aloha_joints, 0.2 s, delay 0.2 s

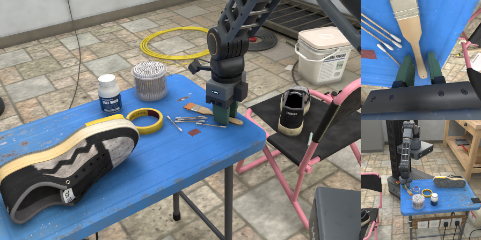R joints 58 60 80 0 40 -35, 343 -454 13, 0 0 -100, -39 -92 0, 28. Torso joints 302. Camera 270 312 528, 19 -80 -57, -98 -21 -4
[1.013, 1.040, 1.396, -0.001, 0.700, -0.610, 0.30, 0.302]

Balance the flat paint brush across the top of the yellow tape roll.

[1.013, 1.040, 1.396, -0.001, 0.700, -0.610, 0.00, 0.302]
